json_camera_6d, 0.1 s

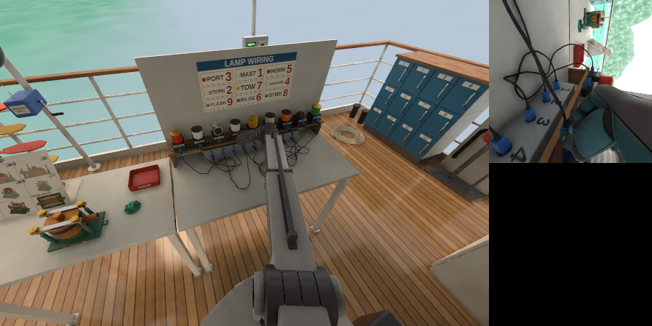R -24 -132 1106, -31 -6 95, -92 29 -28, 0, tips 15 38 121, 16 62 122, 7 33 71, -8 28 64, -17 31 56. Base. Camera 836, 0 -71 -71
{"arm": {"position": [-0.024, -0.132, 1.106], "rotation": [0.259, 0.956, 0.140, -0.916, 0.289, -0.277], "gripper": 0.000, "thumb": [0.015, 0.038, 0.121], "index": [0.016, 0.062, 0.122], "middle": [0.007, 0.033, 0.071], "ring": [-0.008, 0.028, 0.064], "little": [-0.017, 0.031, 0.056]}, "base": [0.000, 0.000, 0.000]}

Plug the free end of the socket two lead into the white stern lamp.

{"arm": {"position": [-0.027, -0.138, 1.112], "rotation": [0.261, 0.955, 0.143, -0.914, 0.292, -0.280], "gripper": 0.000, "thumb": [0.021, 0.072, 0.100], "index": [0.024, 0.024, 0.103], "middle": [0.007, 0.032, 0.071], "ring": [-0.008, 0.028, 0.063], "little": [-0.017, 0.031, 0.057]}, "base": [0.000, 0.000, 0.000]}
